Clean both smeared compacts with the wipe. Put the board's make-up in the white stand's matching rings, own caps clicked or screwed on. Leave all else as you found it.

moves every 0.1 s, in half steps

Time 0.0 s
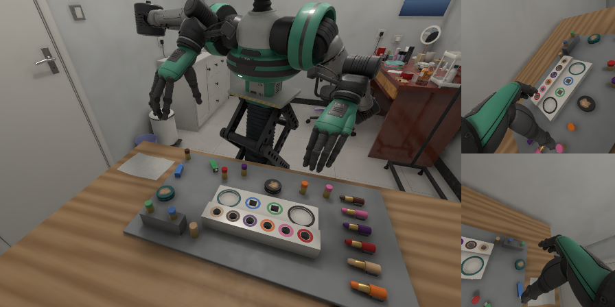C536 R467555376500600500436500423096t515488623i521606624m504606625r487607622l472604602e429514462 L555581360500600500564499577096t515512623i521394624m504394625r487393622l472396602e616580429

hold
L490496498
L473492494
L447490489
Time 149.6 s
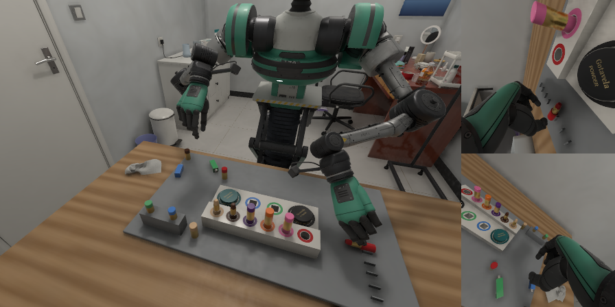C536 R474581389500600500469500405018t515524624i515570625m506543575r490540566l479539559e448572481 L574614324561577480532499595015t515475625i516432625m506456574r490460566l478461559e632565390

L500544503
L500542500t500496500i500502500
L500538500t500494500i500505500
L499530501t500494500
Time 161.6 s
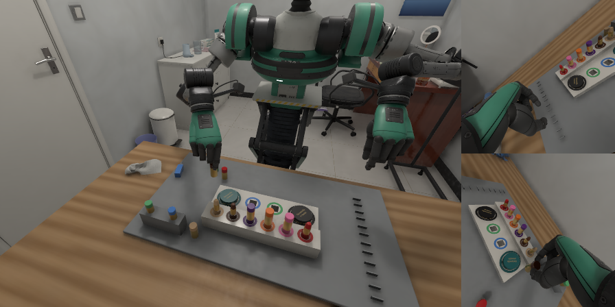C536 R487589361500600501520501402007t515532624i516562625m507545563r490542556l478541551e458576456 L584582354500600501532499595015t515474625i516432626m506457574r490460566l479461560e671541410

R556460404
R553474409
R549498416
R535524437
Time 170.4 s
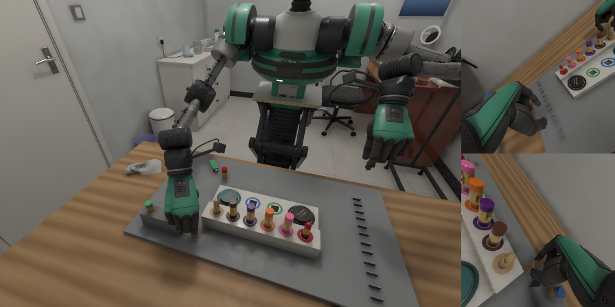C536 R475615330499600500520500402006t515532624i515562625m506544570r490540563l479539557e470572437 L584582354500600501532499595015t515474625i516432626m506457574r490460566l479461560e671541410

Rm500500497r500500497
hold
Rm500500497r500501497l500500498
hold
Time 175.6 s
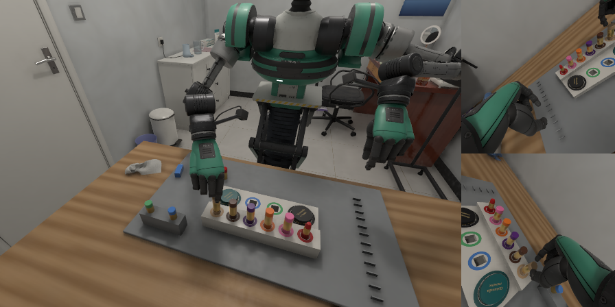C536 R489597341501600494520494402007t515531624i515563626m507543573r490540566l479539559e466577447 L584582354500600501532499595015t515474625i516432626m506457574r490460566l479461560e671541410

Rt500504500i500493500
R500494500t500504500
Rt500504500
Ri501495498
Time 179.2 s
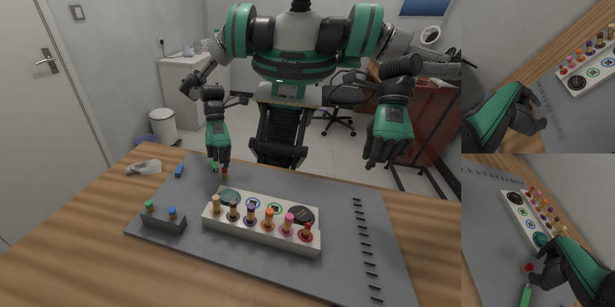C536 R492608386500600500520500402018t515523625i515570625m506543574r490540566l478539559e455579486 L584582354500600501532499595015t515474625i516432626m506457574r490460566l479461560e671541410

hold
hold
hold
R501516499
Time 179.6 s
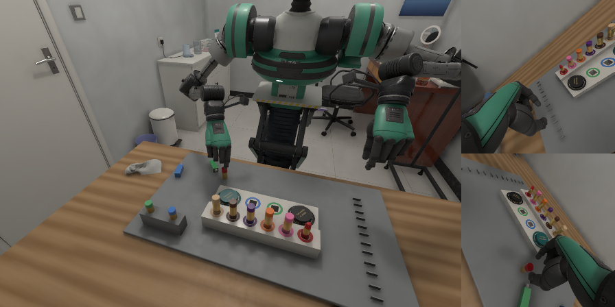C536 R492608386500600500520500402018t515523625i515570625m506543574r490540566l478539559e455580486 L584582354500600501532499595015t515474625i516432626m506457574r490460566l479461560e671541410

R503532500t500504500i500497500
R501540501t500509500i500492500
R501534501t500512500i501488500
R500520500t500504499i500496499
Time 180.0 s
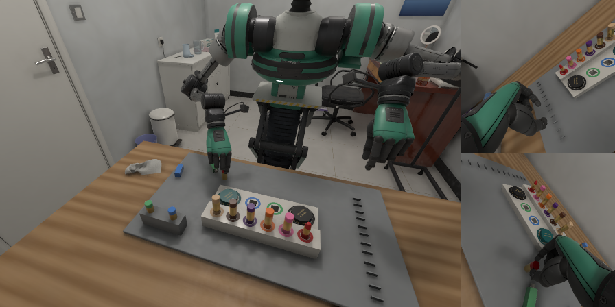C536 R493615386500600500520500402007t515531625i516563626m506543574r490540566l478539559e456581487 L584582354500600501532499595015t515474625i516432626m506457574r490460566l479461560e671541410

R500508500t501507498i501493498m500500498r500500498l501500498
Rt501511496i501490496m500500497r500500497
Rl501501497
Rm500500497r500500497
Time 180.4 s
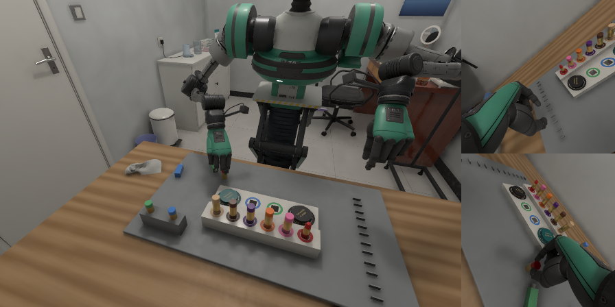C536 R493615386500600500520500402006t515532624i515562625m506544572r490540563l479540557e456581487 L584582354500600501532499595015t515474625i516432626m506457574r490460566l479461560e671541410

Rm500500497r500500497l501500498
Rm500500497l500500498
Rm500500497r500500497l500500498
hold
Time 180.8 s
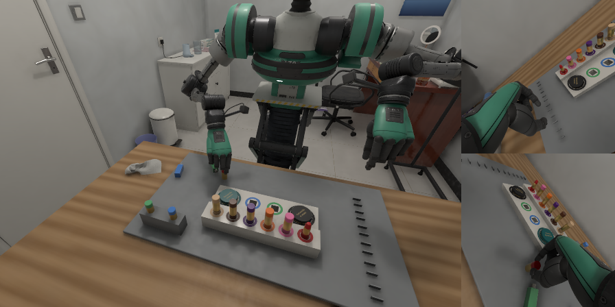C536 R493615386500600500520500402006t515532624i515562625m506544568r490540560l479540554e456581487 L584582354500600501532499595015t515474625i516432626m506457574r490460566l479461560e671541410

Rm500500497r500501497l500501498
hold
R503490497m500500497r500501498l500501498
R506474492
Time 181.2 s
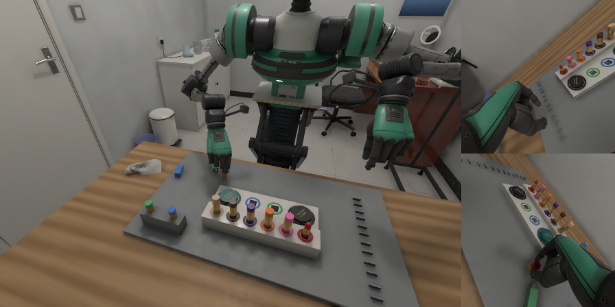C536 R493614386500600500520500402006t515532624i515562625m506544565r490541558l478541552e456581487 L584582354500600501532499595015t515474625i516432626m506457574r490460566l479461560e671541410

R520456474500498500500
R540450451499496501500m500501498r500501499l500501499
R555448432499494501500
R562450423500494500500
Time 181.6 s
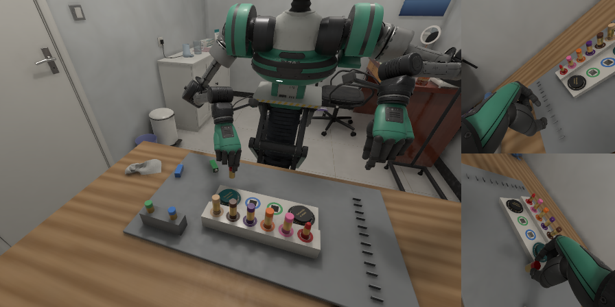C536 R501605376500600500523500403006t515532624i515562625m506545563r490542557l478542551e459583475 L584582354500600501532499595015t515474625i516432626m506457574r490460566l479461560e671541410

R567452419500494500500r500501499
R567454419500494500500
R565454420500494500500
R565452420499494499500
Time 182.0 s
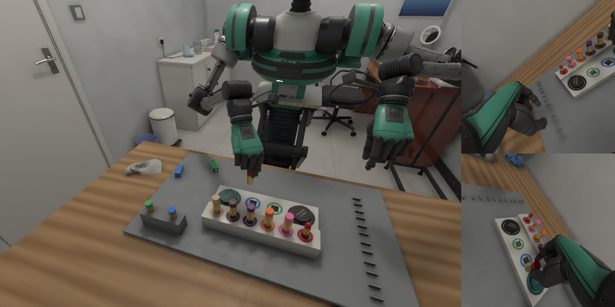C536 R514595360500600501527501404006t515532624i515562625m506545563r490543556l478542551e469582452 L584582354500600501532499595015t515474625i516432626m506457574r490460566l479461560e671541410

R567452419
R567454419497496500500
R565454420497494500500e536440414
R565454420497494500500e522422416
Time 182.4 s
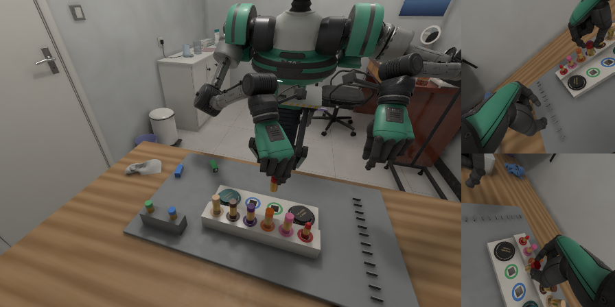C536 R528586343500600500531501405006t515532624i515562625m506545563r490543556l478542551e479574434 L584582354500600501532499595015t515474625i516432626m506457574r490460566l479461560e671541410

R563456417499496499500e534420421
R566462417499494499500
R561484424499494499500
R553522436499494499500e552460465
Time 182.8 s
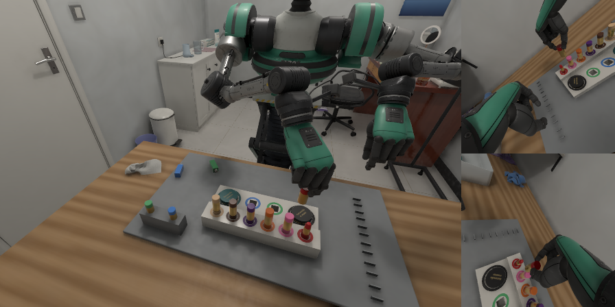C536 R540581328500600501535501406006t515532624i515562625m506545563r490543556l478542551e489560420 L584582354500600501532499595015t515474625i516432626m506457574r490460566l479461560e671541410

R535550458499494499500e525474480
R515554478e500486494
R502538493e490498501
R496520498e491502502
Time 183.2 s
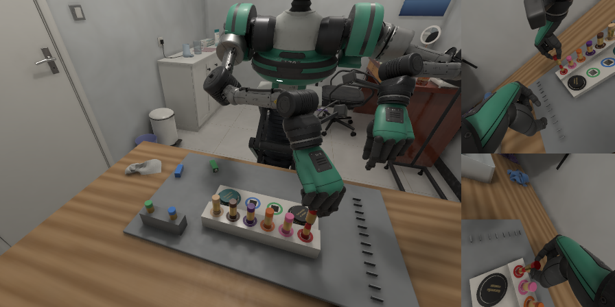C536 R544590323500600500537500407006t515532624i515562625m506545563r490543556l478542551e492556417 L584582354500600501532499595015t515474625i516432626m506457574r490460566l479461560e671541410

hold
hold
hold
hold
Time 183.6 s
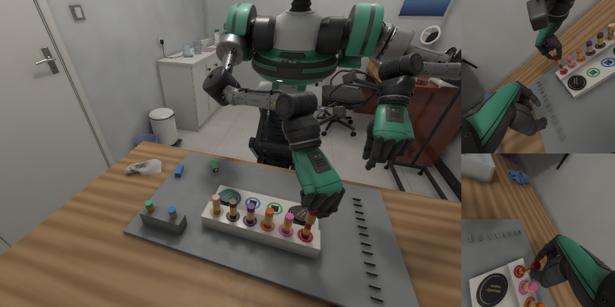C536 R544590323500600500537500407006t515532624i515562625m506545563r490543556l478542551e491556417 L584582354500600501532499595015t515474625i516432626m506457574r490460566l479461560e671541410

R500506503497500500500
R500514503
R501522501
R501524501
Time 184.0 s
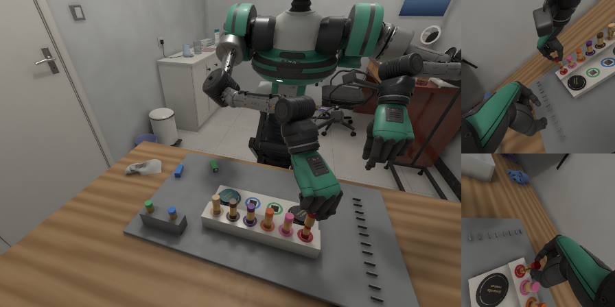C536 R544593323500600499537499407006t515532624i515562625m506545563r490543556l478542551e491557418 L584582354500600501532499595015t515474625i516432626m506457574r490460566l479461560e671541410

R501532501
R500536500
R500534500
R500528500
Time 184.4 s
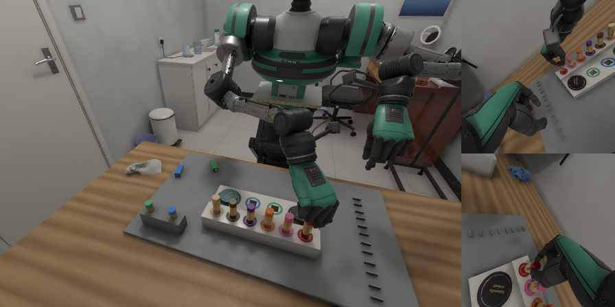C536 R544600323500600499537499407006t515532624i515562625m506545563r490543556l478542551e492560419 L584582354500600501532499595015t515474625i516432626m506457574r490460566l479461560e671541410

R499516501
hold
hold
R500500500
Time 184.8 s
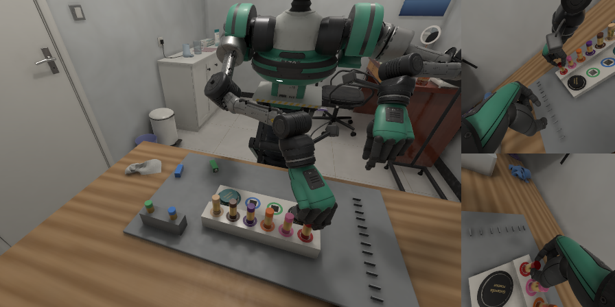C536 R544601324500600499537499407006t515532624i515562625m506545563r490543556l478542551e492561419 L584582354500600501532499595015t515474625i516432626m506457574r490460566l479461560e671541410

hold
Rt500505499i501495499
R500502500t500499500i500499500
Ri500501500
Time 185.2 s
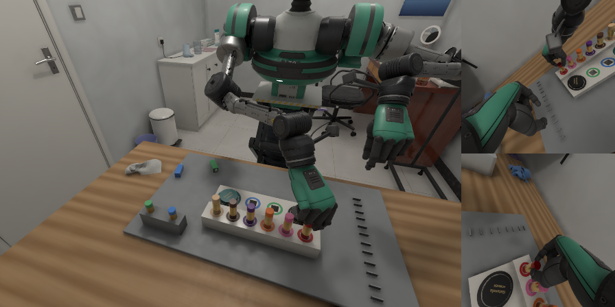C536 R544601323500600499537499407008t515531624i515563625m506545563r490543556l478542551e492561419 L584582354500600501532499595015t515474625i516432626m506457574r490460566l479461560e671541410

Rt500498500i500502500
Ri500502500
Rt500499500
Rt500499500m500500501r500500501l500500501
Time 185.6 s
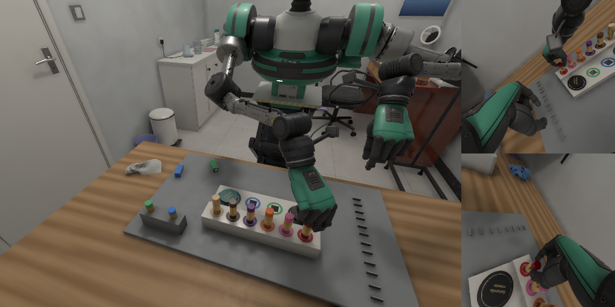C536 R544601323500600499537499407010t515530624i515565625m506545563r490543556l478542551e492561419 L584582354500600501532499595015t515474625i516432626m506457574r490460566l479461560e671541410

Rt500498500i500501500m500499505r500500503l501498503
R500494500t500498500m500499504r500499504l501497504
R500484500t500498500i500501500m500499507r500498507l500499503
R500476500t500504500i500496500m500500508r500498507l501499506
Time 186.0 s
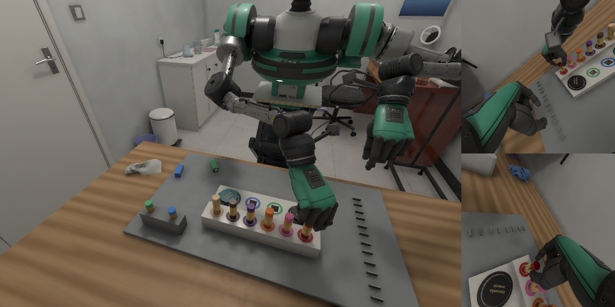C536 R544600323500600499537499407012t515528624i515566625m506543569r490541562l478540555e492560419 L584582354500600501532499595015t515474625i516432626m506457574r490460566l479461560e671541410

R500474500i500492500r500499506
R500482500i500496500l501499504
Rt500503500i500495500
Rt500503500i500496500
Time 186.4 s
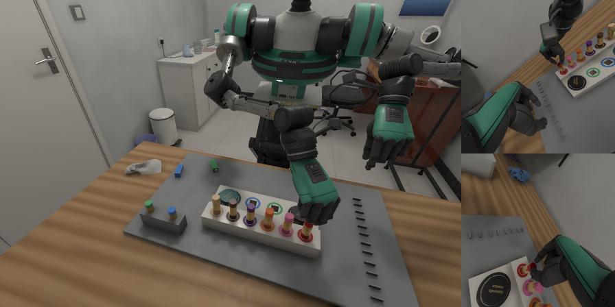C536 R544597323500600499537499407004t515533624i516560626m506544574r490540566l479539560e491559419 L584582354500600501532499595015t515474625i516432626m506457574r490460566l479461560e671541410

hold
R499504501t500503500i500498500
R499510501i500497499
R499518501t501507498i502492497m500500498r500500498l500500498
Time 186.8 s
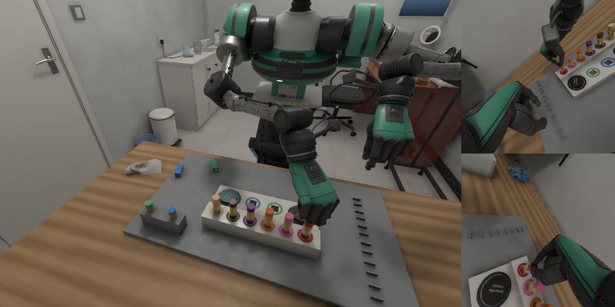C536 R544598323500600499537499407000t515536624i516556625m506544574r490540566l479539560e491560419 L584582354500600501532499595015t515474625i516432626m506457574r490460566l479461560e671541410

R500520500t500499500i500499500m500500501r500500499l500501500
R500526503t501505499i501495499m500500499l500500499
R499534501t501511496i502489496m500500497r500500497l500500498
R497536503t502515495i503486494
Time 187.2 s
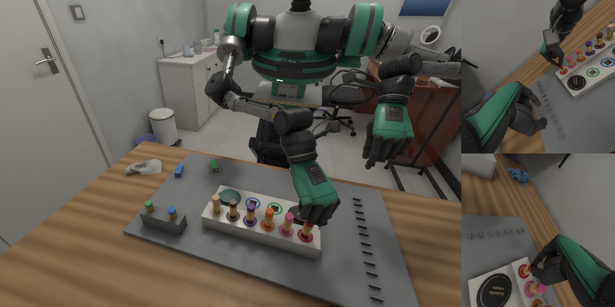C536 R544598323501600497537497407000t515537624i517554625m506544572r490540564l479539558e492560419 L584581355500600501532499595015t515474625i516432626m506457574r490460566l479461560e671541410

Rt501513496i502487495m500500497l501500497
Rt501512496i501488495m500500497r500500497
Rt501511496i501489495m500500497l501501498
Rt502510497i502490496m500500497r500500497l500500498
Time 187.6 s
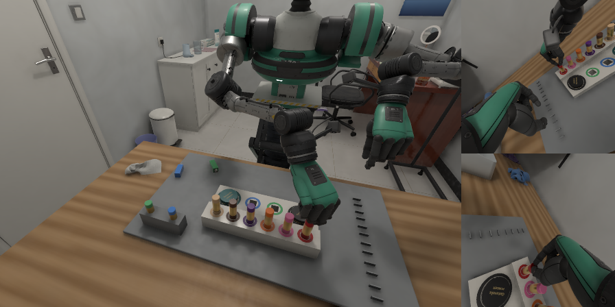C536 R545598323501600497537497407000t515537623i517554625m507544568r490540561l479540555e492560419 L584581355500600501532499595015t515474625i516432626m506457574r490460566l479461560e671541410

Rt502509497i502491497m500500497r500500497l500500498
Rt502512497i502489496m500500497l500500498
R493532501t501513496i501488495
R494518503t501507497i500495497m500500501r500500501l500500501
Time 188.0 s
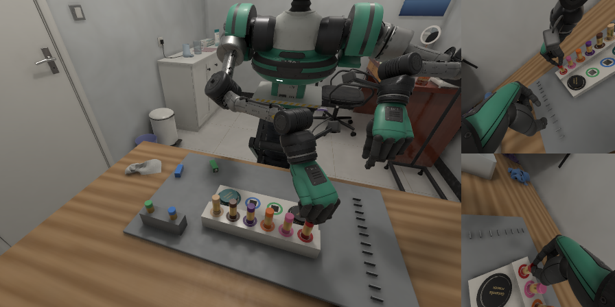C536 R544598323501600497537497407000t514537624i516554625m507544565r491540558l479540553e492560419 L584581355500600501532499595015t515474625i516432626m506457574r490460566l479461560e671541410

R496500501t501495500i499507500m500499505r499500503
R496478501504506504500t501487501i499515501r500500504l500500504
R494458503504512507500t501485501i499516501m500498505r499502505l500499503
R492446512505522512500t500490501m500499504r500501504
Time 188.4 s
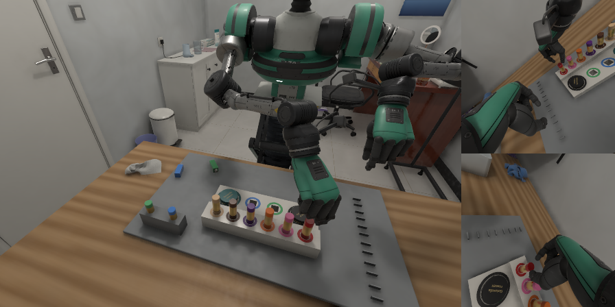C536 R543594324497600500532501405015t515525624i516568625m507542571r490541563l479539557e492559418 L584582354500600501532499595015t515474625i516432626m506457574r490460566l479461560e671541410

R485454522506530516500i499504500m500500502l500500502
R477468531508534517500m500501502r500500502e492482494
R468486539509534519500r500499501l501500502
R458502549509534519500r500499501
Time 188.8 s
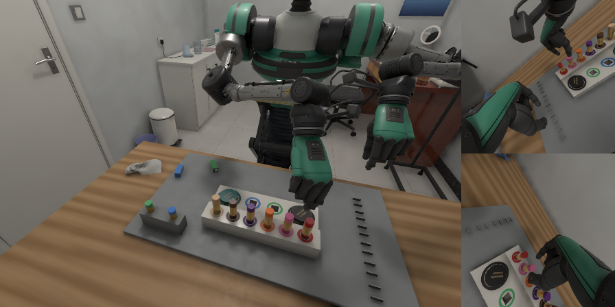C536 R538588331486599507509508401019t515523624i515571625m507543573r490541566l479539559e490555417 L584582354500600501532499595015t515474625i516432626m506457574r490460566l479461560e671541410

R454516557509534519500m500501501
R450522561509534519500l500500501
R448522562510534518500
R447524564510534518500
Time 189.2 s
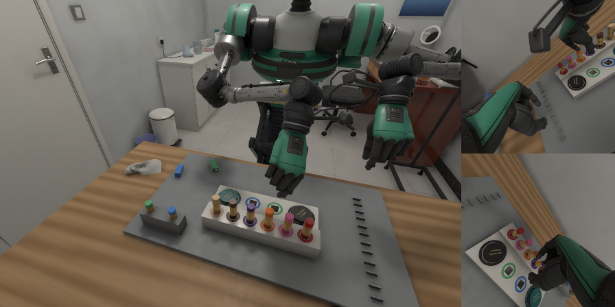C536 R528592343478596517484513402019t515523625i515571625m507544574r490540566l479539560e485559420 L584582354500600501532499595015t515474625i516432626m506457574r490460566l479461560e671541410

R448524562510534518500
R448524562509534519500e477506513
R448524562510534520500e468492507
R446524562512534519500e463482504
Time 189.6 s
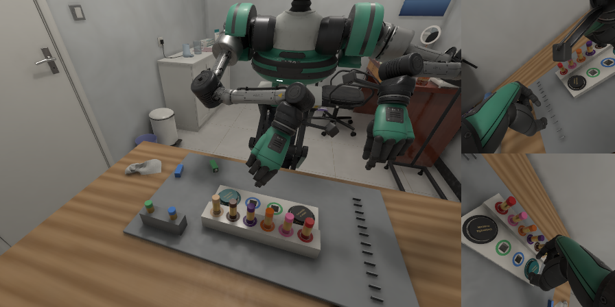C536 R517596356471592528460515410019t515523625i515571625m507544574r490540566l479539560e480560423 L584582354500600501532499595015t515474625i516432626m506457574r490460566l479461560e671541410

R446526562510534518500e463476504
R447524561510534518500e458454498
R447524564510534518500e458430489
R446524562510534518500e463420485
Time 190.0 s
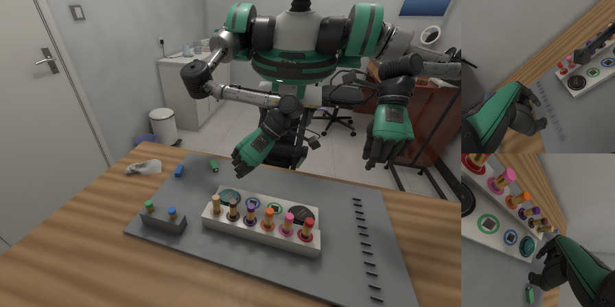C536 R507601369469586540439514422019t515523625i515571625m507544574r490540566l479539560e472552423 L584582354500600501532499595015t515474625i516432626m506457574r490460566l479461560e671541410

R443524562510536518500e472426490
R443524562510536518500e481436493
R443522562510536518500e485448495
R446524562510534518500e489458497
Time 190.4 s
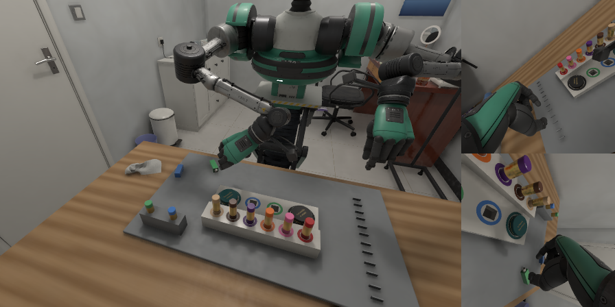C536 R496606382470579552420509440019t515523625i515571625m507544574r490540566l479539560e467539421 L584582354500600501532499595015t515474625i516432626m506457574r490460566l479461560e671541410

R446524562510534518500e492470500
R449522559510534518500e491474502
R451522557509532516500e491482502
R462518545508526512500e496484501
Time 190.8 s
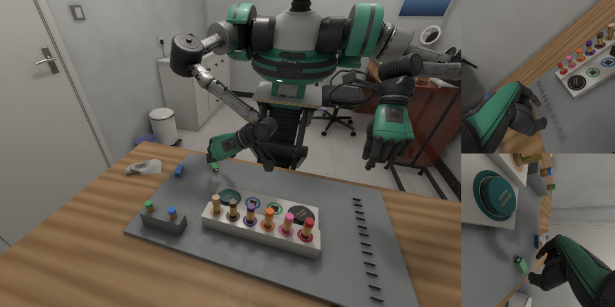C536 R486610394474573563409502460019t515523625i515571625m507544574r490540566l479539560e465534422 L584582354500600501532499595015t515474625i516432626m506457574r490460566l479461560e671541410

R473510530505518509500e499484499
R486504515e501488499
Re501496499
R500498500
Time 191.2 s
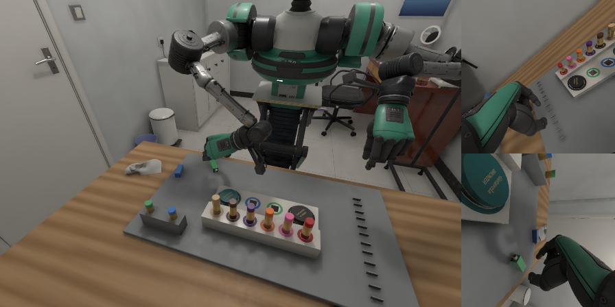C536 R484611397475571566406500465019t515523625i515571625m507544574r490540566l479539560e465532422 L584581354500600501532499595015t515474625i516432626m506457574r490460566l479461560e671541410

hold
hold
R501518499e510500493
R503534500e521502487
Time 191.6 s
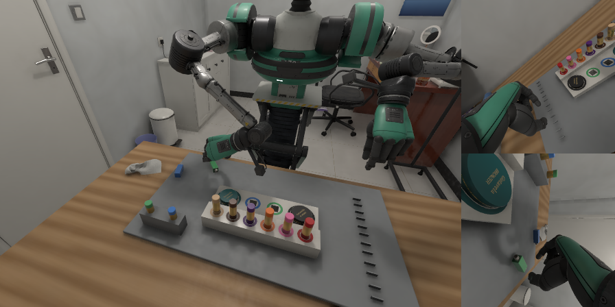C536 R484613396475571566406500465019t515523625i515571625m507544574r490540566l479539560e465532421 L584582354500600501532499595015t515474625i516432626m506457574r490460566l479461560e671541410

R504544499e523510487
R503544497t499503500i500498500
R501540499t499505500i500495500
R499530501t500505500
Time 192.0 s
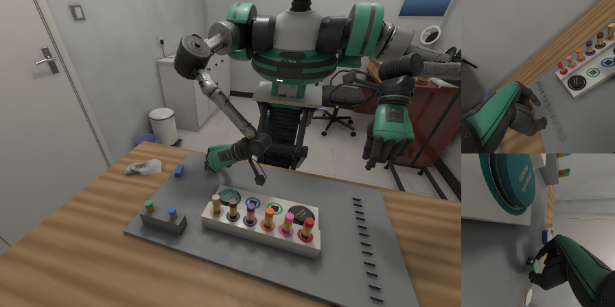C536 R484622396475571566406500465014t515526625i515568625m507544574r490540566l479539560e469535419 L584582354500600501532499595015t515474625i516432626m506457574r490460566l479461560e671541410

R499516501t500505500i500495500
Rt500505500i500495500
Rt500504500i500495500
Rt500504500i501495500
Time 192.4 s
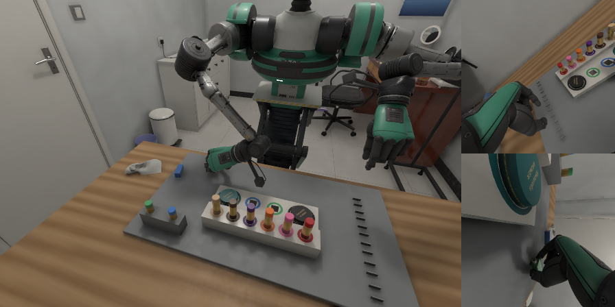C536 R484623396475571566406500465008t515531625i515563626m507544574r490540566l479539560e470536419 L584582354500600501532499595015t515474625i516432626m506457574r490460566l479461560e671541410

Rt500502499i500497499
Rt501508498i501492498m500500498r500500498l500501499
Rt501513496i502488496m500500497r500500497l501500497
Rt501515495i502487495
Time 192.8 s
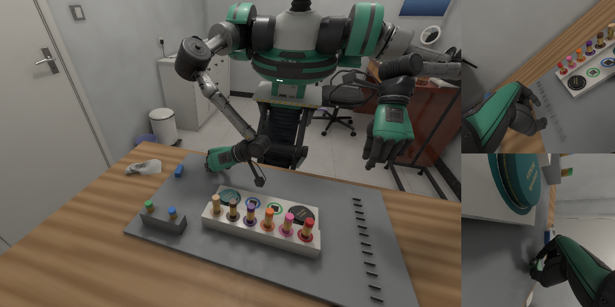C536 R484623396475571566406500465006t515532624i515562625m507544572r490540564l479539558e470536419 L584582354500600501532499595015t515474625i516432626m506457574r490460566l479461560e671541410

Rt501516495i502486495m500500497r500500497l501501497
Rm500500497r500500497l501500497
Rt501514496m500500497
R500490500499498499500m500500497r500500497l500500498
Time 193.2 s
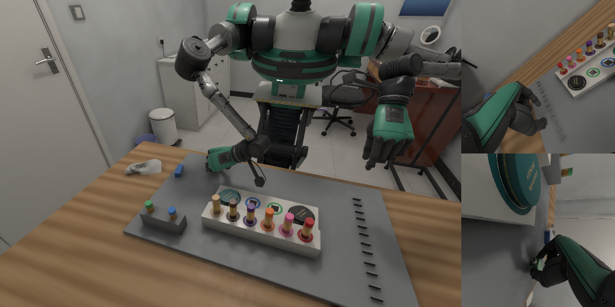C536 R484623396475571566406500465006t515532624i515562625m507544569r490540561l479539555e470536419 L584582354500600501532499595015t515474625i516432626m506457574r490460566l479461560e671541410

R501472501496496496500
R503452500489494488500m500500497r500501497l500500498
R504438496483490481500
R507434493477486475500m500500497l500501498e447438534
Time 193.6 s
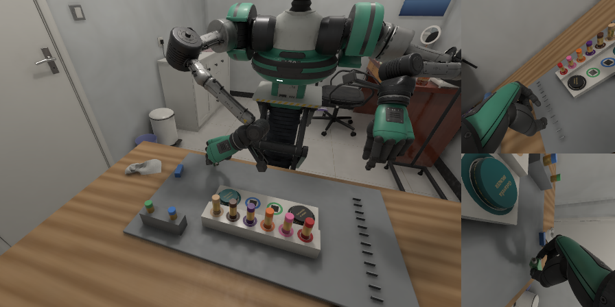C536 R485613395479579558409506459006t515532624i515562625m507544565r491541558l479539553e463530422 L584582354500600501532499595015t515474625i516432626m506457574r490460566l479461560e671541410

R512436489476484473500
R515442484476486473500m500501498r499501499
R521450479476486473500
R526456475475484474500
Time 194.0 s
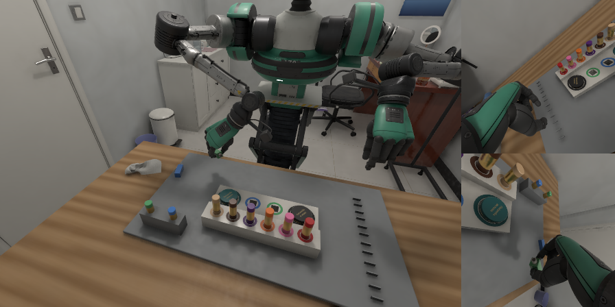C536 R489603391489590541416514448006t515532624i515562625m507545563r490541557l478541552e454520430 L584582354500600501532499595015t515474625i516432626m506457574r490460566l479461560e671540410

R530462471475484474500t502515496r500501499l500501499
R532468466475484472500
R535474464475486472500
R538478458476486473500
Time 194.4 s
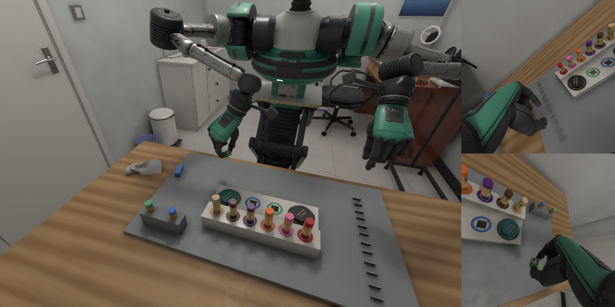C536 R496597384503597524425518436006t515532625i515562625m507545563r490542556l478542551e449518436 L584582354500600501532499595015t515474625i516432626m506457574r490460566l479461560e671540410

R542484454475484474500e488498513
R544490453475484472500e491502511
R547494450475484472500
R548496446473486473500
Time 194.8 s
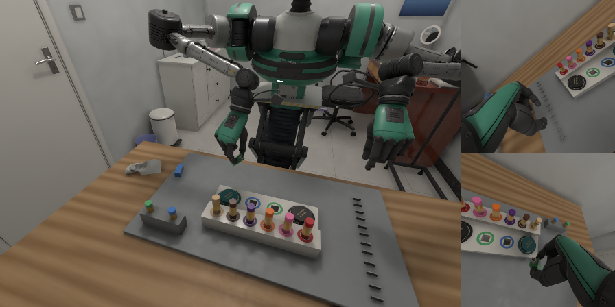C536 R505595373519598509436519425006t515532625i515562625m507545563r490542556l478542551e447518438 L584582354500600501532499595015t515474625i516432626m506457574r490460566l479461560e671541410

R548500446473486473500
R550504448473484473500
R548506449475484472500
R545510449475484472500e503530497
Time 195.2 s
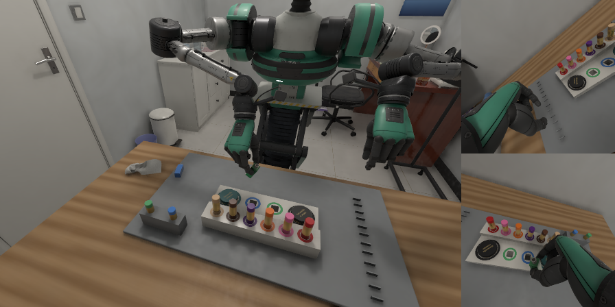C536 R516595362536593495448516416006t515532625i515562625m507545563r490542556l478542551e447524438 L584582354500600501532499595015t515474625i516432626m506457574r490460566l479461560e671541410

R544514450475486472500e503534497
R542518454473486473500e503538497
R539526457473484473500e504550499
R533530459473484473500e503556503
